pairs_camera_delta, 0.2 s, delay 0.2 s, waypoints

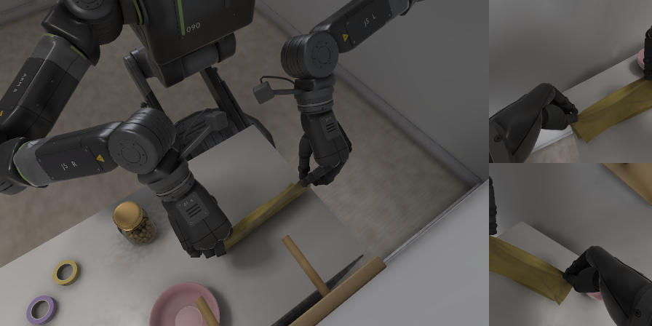R -40 123 577, 13 46 88, 56 70 -44, 0, tips 13 48 122, 22 48 125, 1 51 126, -13 47 122, -28 49 109. L 118 29 628, -16 62 77, -56 -70 44, 0, tips 15 -40 125, 22 -52 126, 4 -49 125, -13 -47 121, -28 -49 109. Camera 660, -3 -52 -85

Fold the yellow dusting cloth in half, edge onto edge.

R: position x=+3 y=-3 z=-31 rotation rx=-14.8 ry=+7.1 rz=-3.2 thumb thumb_x=+7 thumb_y=+30 thumb_z=-18 index index_x=-4 index_y=-19 index_z=-10 middle middle_x=+4 middle_y=-13 middle_z=-7 little little_x=+0 little_y=+1 little_z=+0 | L: position x=+3 y=-3 z=-30 rotation rx=-14.4 ry=+7.6 rz=-4.1 thumb thumb_x=+1 thumb_y=-21 thumb_z=-8 index index_x=-2 index_y=+14 index_z=-6 middle middle_x=+0 middle_y=+4 middle_z=-2 little little_x=+0 little_y=-1 little_z=+0
